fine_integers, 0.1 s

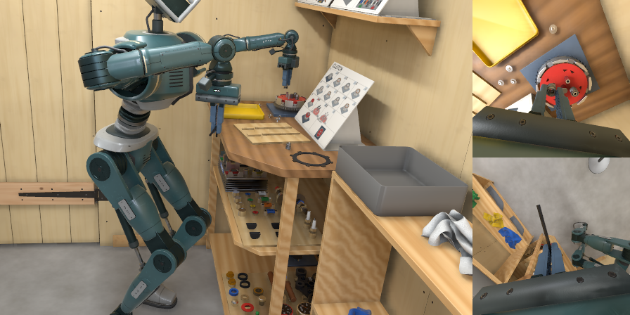R 382 -356 1027, 0 0 -100, -99 -13 0, 4. L 378 625 980, 0 -1 -100, 36 93 -1, 18. Base. Camera 758 -1472 1388, -25 90 -35, 95 30 7
38158,-35597,102663,23605,-20686,30,395,37767,62541,97957,5764,30831,-221,1805,0,0,0

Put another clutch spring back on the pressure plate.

38159,-35611,102678,23602,-20681,25,46,38070,65754,97753,5789,30843,-38,29,-9,-4,4
